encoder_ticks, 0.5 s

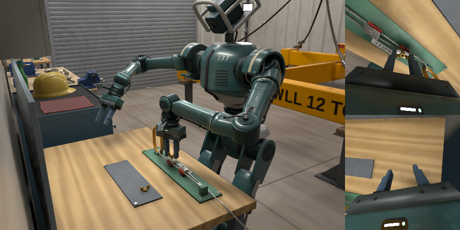R joints 79 65 -87 113 -122 56 44, 535 -267 133, 60 13 -79, 22 -98 0, 54. L joints 62 28 -74 108 -112 100 94, 395 72 58, -2 -1 -100, 33 -94 0, 33. Torso joints 429. Base. Camera 981 945 558, -54 -79 -31, -82 57 -2
2943,2790,1059,3332,654,2684,2549,54,2750,2361,1211,3276,773,3180,3120,33,429,0,0,2048

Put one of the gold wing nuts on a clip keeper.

2944,2790,1059,3332,655,2684,2549,54,2772,2366,1185,3273,791,3160,2886,0,429,0,0,2048
